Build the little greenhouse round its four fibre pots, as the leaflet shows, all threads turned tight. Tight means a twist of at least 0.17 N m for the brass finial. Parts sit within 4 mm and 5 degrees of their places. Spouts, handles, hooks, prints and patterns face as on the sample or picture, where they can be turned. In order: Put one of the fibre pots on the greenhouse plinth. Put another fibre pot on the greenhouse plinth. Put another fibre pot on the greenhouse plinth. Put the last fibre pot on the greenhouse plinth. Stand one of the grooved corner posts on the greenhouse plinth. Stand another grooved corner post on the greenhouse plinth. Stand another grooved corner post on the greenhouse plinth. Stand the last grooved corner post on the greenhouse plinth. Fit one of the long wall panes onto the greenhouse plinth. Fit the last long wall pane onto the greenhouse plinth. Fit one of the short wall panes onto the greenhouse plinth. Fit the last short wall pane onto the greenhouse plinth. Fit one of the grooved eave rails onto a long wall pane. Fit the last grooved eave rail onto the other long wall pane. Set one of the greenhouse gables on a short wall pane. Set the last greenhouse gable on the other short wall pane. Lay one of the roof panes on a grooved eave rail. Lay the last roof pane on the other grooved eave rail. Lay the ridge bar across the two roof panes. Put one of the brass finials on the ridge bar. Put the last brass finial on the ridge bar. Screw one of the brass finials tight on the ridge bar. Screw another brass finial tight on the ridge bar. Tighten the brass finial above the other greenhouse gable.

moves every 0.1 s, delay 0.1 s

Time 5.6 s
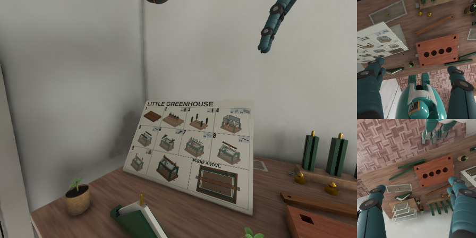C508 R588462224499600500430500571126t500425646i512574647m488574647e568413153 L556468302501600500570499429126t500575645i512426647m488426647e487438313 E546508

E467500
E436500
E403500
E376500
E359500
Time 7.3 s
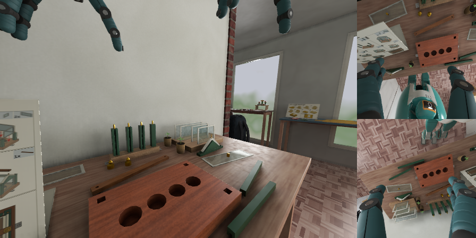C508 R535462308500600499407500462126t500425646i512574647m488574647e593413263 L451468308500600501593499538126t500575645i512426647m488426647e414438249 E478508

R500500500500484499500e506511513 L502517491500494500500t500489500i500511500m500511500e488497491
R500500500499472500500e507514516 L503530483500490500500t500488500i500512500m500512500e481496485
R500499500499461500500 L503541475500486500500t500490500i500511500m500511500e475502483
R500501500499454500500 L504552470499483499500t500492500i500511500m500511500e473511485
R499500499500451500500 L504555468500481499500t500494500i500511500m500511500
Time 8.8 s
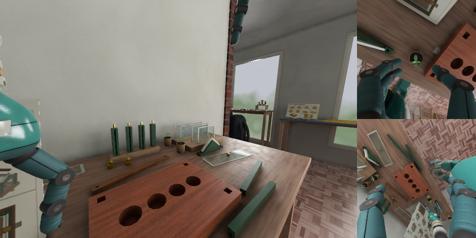C508 R535461308501600499513499401126t500425646i512574647m488574647e597420272 L456533271501600500540499592063t500542646i512462647m488462647e392456238 E478508

Lt500487499i500507499m500507499
Lt500501501i500495501m500495501
L499501501t500502500m500495500
L499504502
L499509502
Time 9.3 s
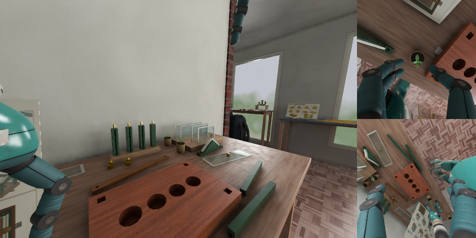C508 R535461308501600499513499401126t500425646i512574647m488574647e596420271 L456534271501600500539499592056t500537646i512464647m488464647e392457238 E478508

L500516502
L500522502
L500524502
L500523500i500501499
L500517500t500496500i500503499m500503500
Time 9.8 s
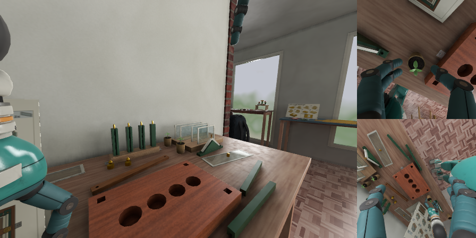C508 R535461308501600499513499401126t500425646i512574647m488574647e596420271 L456545272501600500539500592059t500539645i512463647m488463646e392464240 E478508

L500511500t500498500i500501500m500502500
L500505500t500497500i500502500m500503500
Lt500500501i500499500m500501500
Lt500501500
Lt500496500i500504500m500504500
Lt500488499i500512500m500512500
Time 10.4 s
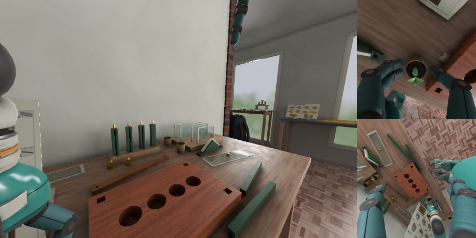C508 R535461308501600499513499401126t500425646i512574647m488574647e596420271 L456549272501600500539499592054t500536646i512465646m488465646e392466241 E478508

Lt500488500m500512500
Lt500489500i500512500m500512500
Lt500498500i500501500m500501500
Lt500495498i500502499m500502499
L500501500
Lt500492498i500506499m500507499
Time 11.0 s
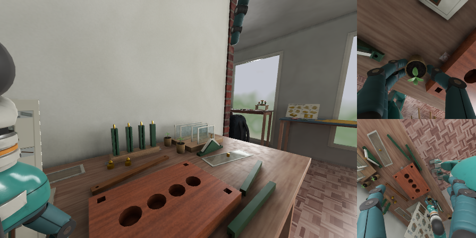C508 R535461308501600499513499401126t500425646i512574647m488574647e596420271 L456549272501600500539499592037t500527646i512473647m488473647e392466241 E478508

Lm500507499
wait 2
L500496500
L501490501
L504481505500499501500
L509474511500498501500e509482507
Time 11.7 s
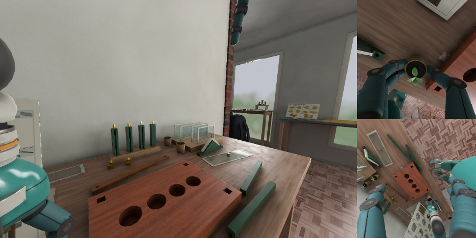C508 R535461308501600499513499401126t500425646i512574647m488574647e596420271 L457546272501600500539500592036t500527646i512474647m488474647e393464241 E478508

L517474519500497500500
L523478526500496500500
L525486529500496500500
L525495527500496500500
L519501521501497500500
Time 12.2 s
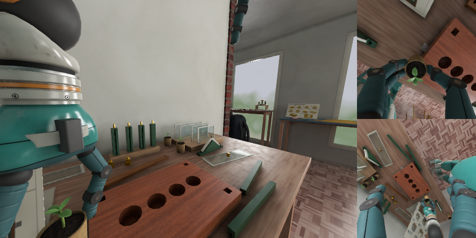C508 R535461308501600499513499401126t500425646i512574647m488574647e596420272 L467534284500600500533500595036t500527646i512474647m488474647e405459251 E478508

L512501514501498500500
L506501506
L502500502
L500500500
hold
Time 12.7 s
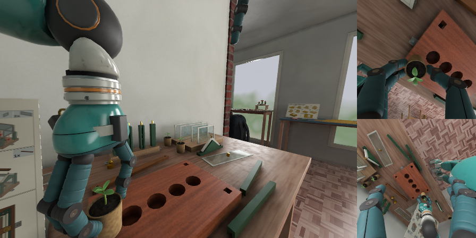C508 R535461308501600499513499401126t500425646i512574647m488574647e597420272 L472535290500600501530499595036t500527646i512474647m488474647e409460253 E478508

hold
B500498502
B501495504
B501491507
B502486510
B503482513
